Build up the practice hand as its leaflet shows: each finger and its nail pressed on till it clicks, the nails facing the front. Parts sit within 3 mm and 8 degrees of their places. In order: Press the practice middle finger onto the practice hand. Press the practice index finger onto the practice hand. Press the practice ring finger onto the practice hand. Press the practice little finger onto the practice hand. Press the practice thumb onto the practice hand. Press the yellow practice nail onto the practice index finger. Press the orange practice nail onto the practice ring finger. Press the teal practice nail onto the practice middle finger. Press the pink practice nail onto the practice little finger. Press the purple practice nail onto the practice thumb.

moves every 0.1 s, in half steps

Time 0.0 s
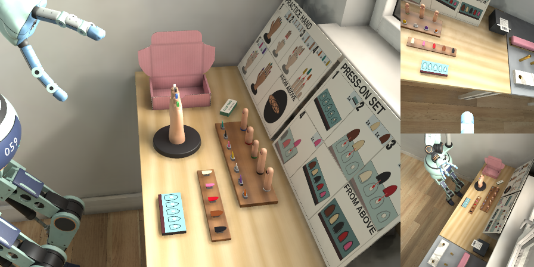C539 R453586405583554491490500401142t500418647i571541647m429541647e362510475

Rt500501500i499500500m501500500
R511504505495492503500t500512500i490494500m510494500
R529510509490478508500
R541512511485470511500t500511499i491495499m509495499
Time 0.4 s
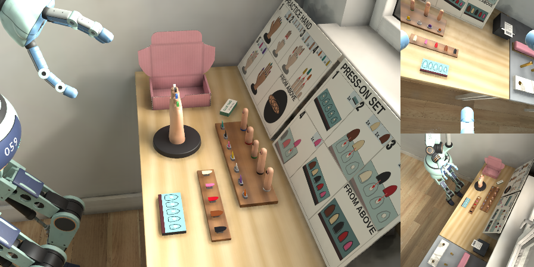C539 R457587406582558497500495400126t500429647i561535647m439535647e363509472

R544514514483468511500t500507499i491495499m509495499
R542514515484468509500t500506500i490495500m510495500
R542514515482466508500t500505500i490494500m510494500
R544514514482468508500t500506500i489494500m511494500
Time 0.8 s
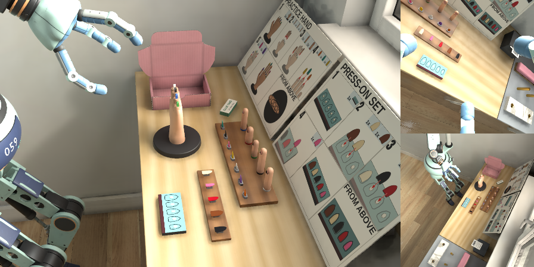C539 R466590410577564508525482405105t500436647i551529647m449530647e368508463

R542512514482468506500t500507500i490494500m510494500
R542512514483468504500t500508500i490494500m510494500
R544514514483468504500t500508500i490494500m510494500
R544514516483468504500t500508500i490494500m510494500
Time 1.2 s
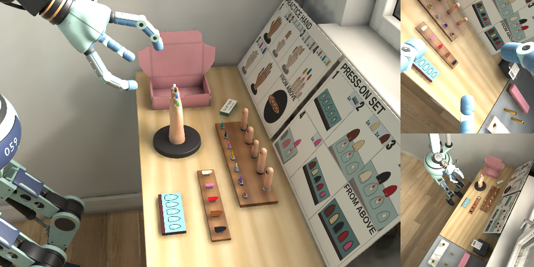C539 R475594413570569517548472417080t500446646i539523647m461523647e375509455

R542514515481468504500t500509500i490494500m510494500
R542514514481468502500t500509500i490494500m510494500
R544512514481468502500t500512500i490494500m510494500
R544512516481468502500t500512500i489494500m511494500
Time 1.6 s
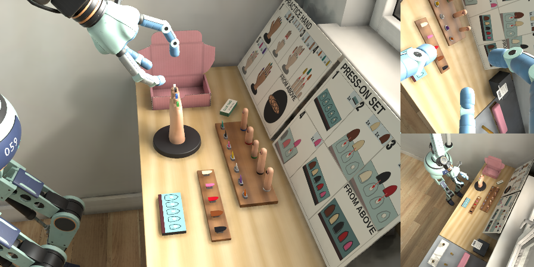C539 R485597417564574523567462436055t500458647i528516647m472516647e383510449

R544514516480468500500t500512500i496497500m504497500
R544514516480470500500t500512500i495497500m505497500
R544514516482470500500t500512500
R544514516482470500500t500503499i493496498m507496498
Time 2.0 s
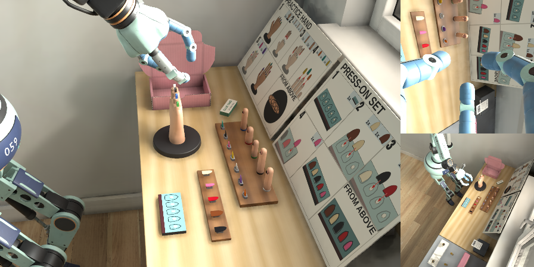C539 R494600420557578526580455460036t500473647i522512647m478512647e391513445

R542514515480470498500t500510496i483490493m517490493
R544514516480468498500t500504499i495497498m505497498
R546514516480468498500t500511497i491495495m509495495
R546516516478470497500t500498503i509506504m491506504
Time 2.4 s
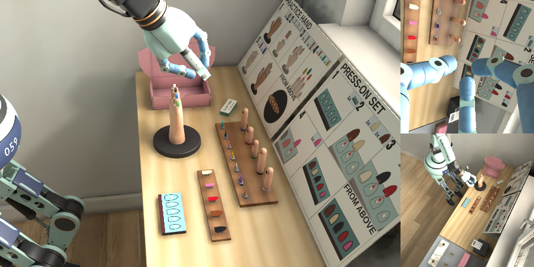C539 R503603423552581527585450484017t500479644i512507643m488507643e400517442

R544514516478470497500t500497502
R544514516480470498500
R544516516480470496500
R545518518479470495500
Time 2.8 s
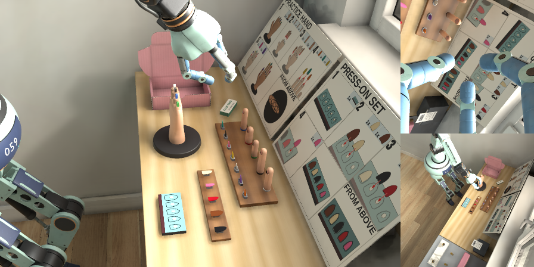C539 R513607427548584525584448515032t500476646i520512647m480512647e408521441

R543520518478470497500i501500500m499500500
R544524516478470497500
R544526516478470497500
R540528515478470497500
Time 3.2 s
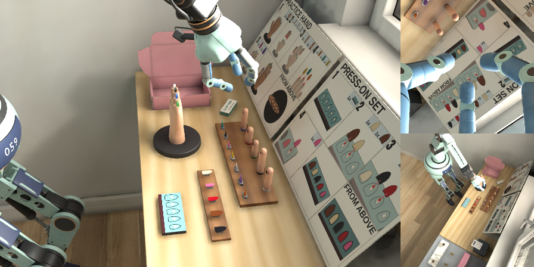C539 R523612430544588521577452543032t500476646i521512647m479512647e417527441

R538532515478470497500
R538536515480470500500
R536540514480470500500
R532542511478470499500
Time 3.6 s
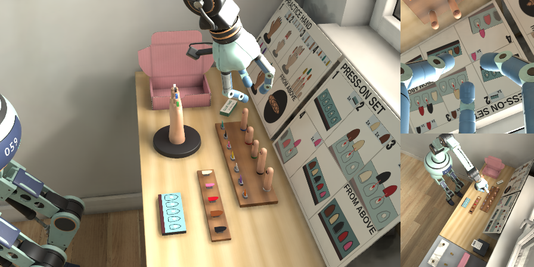C539 R531620433539591516564461566032t500476646i521512647m479512647e426534442

R528544512477470501500
R526548512479470501500
R524552510479470501500
R521552507479470501500
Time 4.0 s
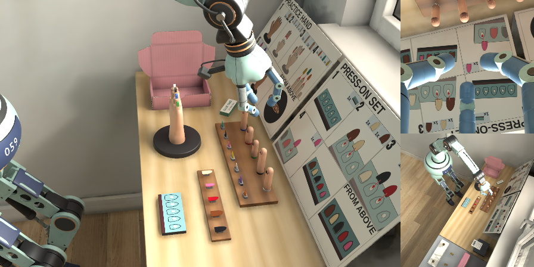C539 R536631435535593509547474585032t500476646i521512647m479512647e433542443

R519552508479470503500
R517556508483476504500
R515560507489484504500
R511558505495492505500
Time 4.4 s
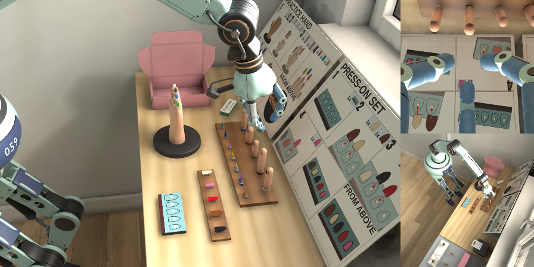C539 R539642437531595505534485593032t500476646i521512647m479512647e440551445

R508554502499498504500
R504548501501500504500
R502542500
R500528500500502502500
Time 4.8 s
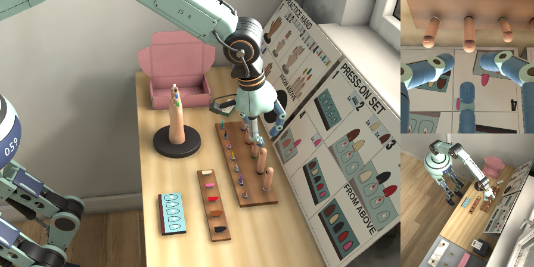C539 R541653437528596505533486593032t500476646i521512647m479512647e444559445

hold
R500502500500500500500
hold
hold
R502508500
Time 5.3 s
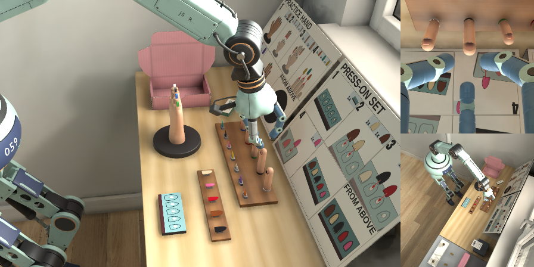C539 R541654437527596504533486593032t500476646i521512647m479512647e445560445

R505522503
R509532506
R509534506
R505536503
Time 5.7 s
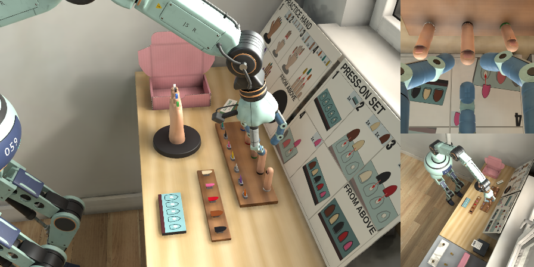C539 R542660438527596504534486593032t500476646i521512647m479512647e447564445

R504536501
R502536500
R500534500
R500526502
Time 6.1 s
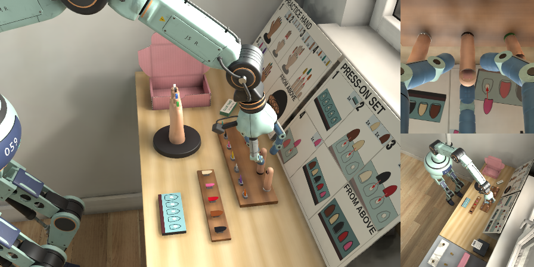C539 R543669438527596504533486593032t500476646i521512647m479512647e449569445

hold
R500502500
Rt500501500i499499500m501499500
Rt500505500i496498500m504497500
hold
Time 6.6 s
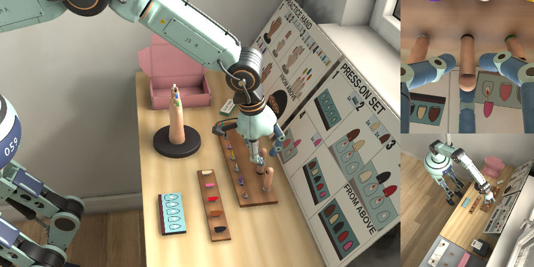C539 R543669438527596504533486593028t500479646i519511647m481511647e449570445

Rt500505500i495498500m505498500
Rt500505500i495497500m505498500
Rt500505500m505498500
Rt500505500i495497500m505497500
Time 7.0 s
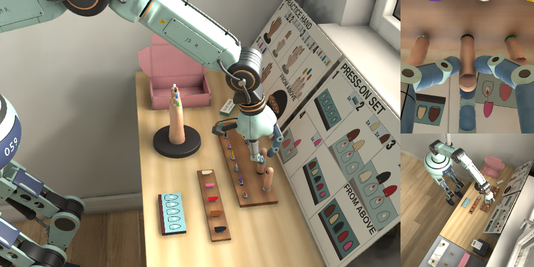C539 R543669438527596504533486593017t500484647i515509647m486509647e449570445

Rt500499500i499499500m505497500
Rt500503498i495497497m504497497
Rt500508496i489493494m510494494
Rt500514493i483491490m515492490
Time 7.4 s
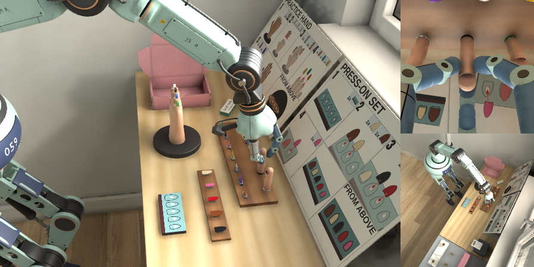C539 R543669438527596504533486593014t500484646i514508647m488507646e449570445

R500492500t500510496i488494494m510495494
R500478500i489493494
R500464500
R500454500m510494495
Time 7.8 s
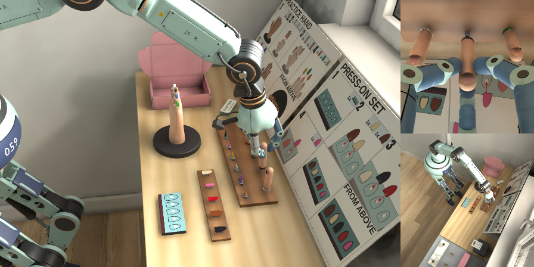C539 R543664438527596504533486593014t500485646i513508647m488507646e448567445

R500442500
R502424500
R500424500
R500432500
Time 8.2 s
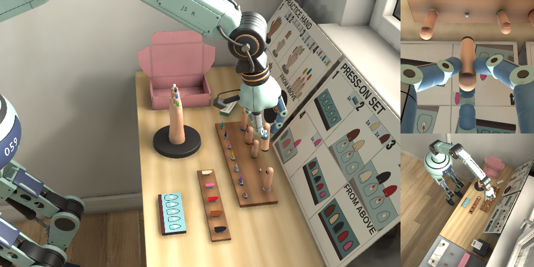C539 R543649438527596504533486593014t500485646i513508647m488507646e445560445

R500452498
hold
hold
R502500500
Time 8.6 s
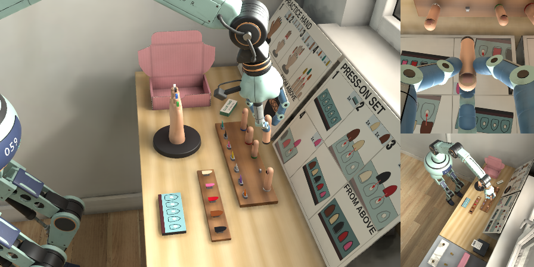C539 R543644438527596504533486593014t500485646i513508647m488507646e444558445

hold
R495496503
R478484514500500502500i489491494m509495495
R461466526499500504500
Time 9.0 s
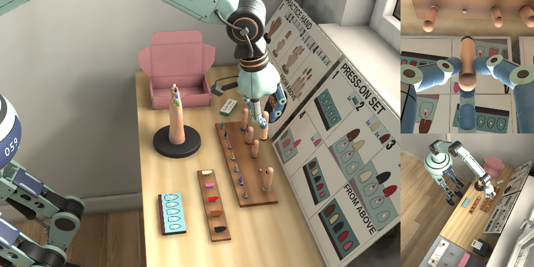C539 R540642440526596504534487593014t500485646i513508647m488507646e443555446

R443450536499500504500t500510495i489491493m510494494
R431440544499500506500i488491492m511494494
R428438545498500508500t500512494i486490491m512493493
R428440547498498508500t500513493i484489490m513492492
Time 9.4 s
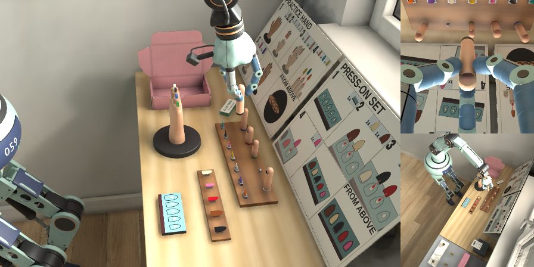C539 R527631448524597503534489593013t500485646i514507646m488507646e431539451

R426448547498498508500
R424456548
R428466545501500504500
R434476540
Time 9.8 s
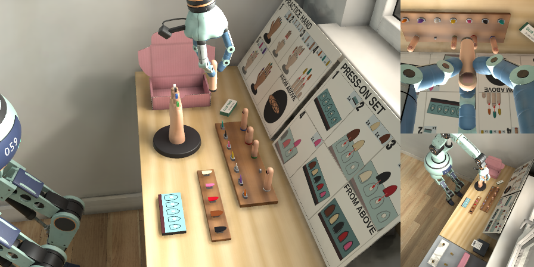C539 R509621459521598503534490594013t500485646i513508646m488507646e418527455

R435486543
R433492542
R433496542500500502500
R435500541
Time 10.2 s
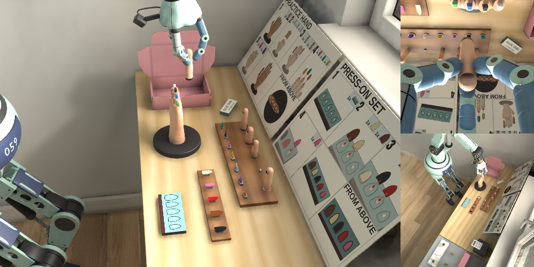C539 R494619469520598503534490594013t500485646i513508646m488507646e407519457

R449512534
R465520521
R483514511
R495504503
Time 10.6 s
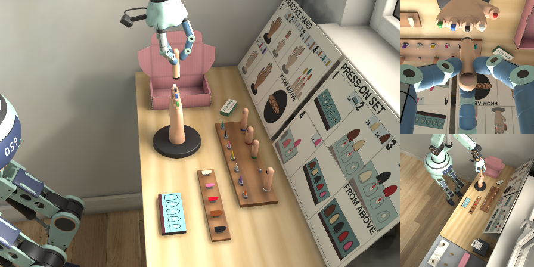C539 R488622473520598503534491594013t500485646i513508646m488507646e402517458

hold
hold
R500514500
R498530500i485488490m513493493
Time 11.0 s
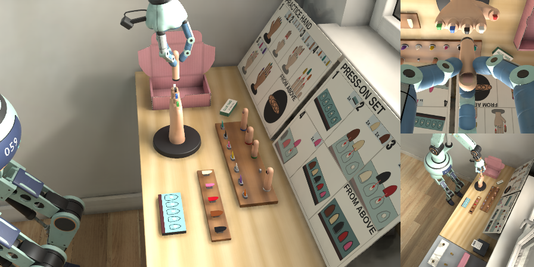C539 R488624473520598503534490594013t500485646i513508646m488507646e403517458

R498532500
R498526500
R498514500
hold
